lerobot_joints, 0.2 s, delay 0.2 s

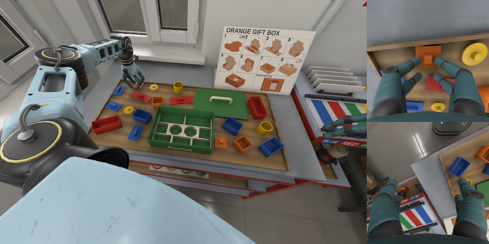R joints 88 52 -74 90 -91 104 128, 515 -276 209, 0 0 -100, 0 100 0, 112, tips 19 -66 131, 19 66 131, -19 66 131, -19 -66 131. L joints 84 65 -102 48 -80 75 -91, 481 592 36, -1 0 -100, 30 -95 0, 24, tips 19 20 131, 19 -20 131, -19 -20 131, -19 20 131. Torso joints 685. Base. Head 33 56. Camera 114 39 553, 47 30 -83, 54 -84 0
{"right_j1.pos": 88.3, "right_j2.pos": 51.8, "right_j3.pos": -74.3, "right_j4.pos": 89.7, "right_j5.pos": -91.2, "right_j6.pos": 104.3, "right_j7.pos": 127.7, "right_grip.pos": 100, "right_thumb_x.pos": 18.6, "right_thumb_y.pos": -65.9, "right_thumb_z.pos": 131.2, "right_index_x.pos": 18.6, "right_index_y.pos": 65.7, "right_index_z.pos": 131.2, "right_middle_x.pos": -18.6, "right_middle_y.pos": 65.7, "right_middle_z.pos": 131.2, "right_ring_x.pos": -18.6, "right_ring_y.pos": -65.7, "right_ring_z.pos": 131.2, "left_j1.pos": 83.7, "left_j2.pos": 65.3, "left_j3.pos": -102.2, "left_j4.pos": 48.1, "left_j5.pos": -79.8, "left_j6.pos": 75.2, "left_j7.pos": -90.8, "left_grip.pos": 21, "left_thumb_x.pos": 18.6, "left_thumb_y.pos": 20.0, "left_thumb_z.pos": 130.8, "left_index_x.pos": 18.6, "left_index_y.pos": -19.9, "left_index_z.pos": 130.8, "left_middle_x.pos": -18.6, "left_middle_y.pos": -19.9, "left_middle_z.pos": 130.8, "left_ring_x.pos": -18.6, "left_ring_y.pos": 20.3, "left_ring_z.pos": 131.0, "t1.pos": 685.0, "forward.pos": 0.0, "left.pos": 0.0, "turn_left.pos": 0.0, "pan.pos": 32.5, "tilt.pos": 55.7}

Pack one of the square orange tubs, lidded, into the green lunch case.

{"right_j1.pos": 88.3, "right_j2.pos": 51.7, "right_j3.pos": -74.3, "right_j4.pos": 89.7, "right_j5.pos": -91.2, "right_j6.pos": 104.3, "right_j7.pos": 127.6, "right_grip.pos": 100, "right_thumb_x.pos": 18.6, "right_thumb_y.pos": -65.8, "right_thumb_z.pos": 131.2, "right_index_x.pos": 18.6, "right_index_y.pos": 65.7, "right_index_z.pos": 131.2, "right_middle_x.pos": -18.6, "right_middle_y.pos": 65.7, "right_middle_z.pos": 131.2, "right_ring_x.pos": -18.6, "right_ring_y.pos": -65.7, "right_ring_z.pos": 131.2, "left_j1.pos": 82.9, "left_j2.pos": 64.8, "left_j3.pos": -102.1, "left_j4.pos": 47.3, "left_j5.pos": -79.5, "left_j6.pos": 74.5, "left_j7.pos": -91.1, "left_grip.pos": 16, "left_thumb_x.pos": 18.6, "left_thumb_y.pos": 15.0, "left_thumb_z.pos": 130.8, "left_index_x.pos": 18.6, "left_index_y.pos": -14.9, "left_index_z.pos": 130.8, "left_middle_x.pos": -18.6, "left_middle_y.pos": -14.9, "left_middle_z.pos": 130.8, "left_ring_x.pos": -18.6, "left_ring_y.pos": 15.3, "left_ring_z.pos": 131.0, "t1.pos": 685.0, "forward.pos": -0.1, "left.pos": -0.1, "turn_left.pos": 0.0, "pan.pos": 32.4, "tilt.pos": 55.7}
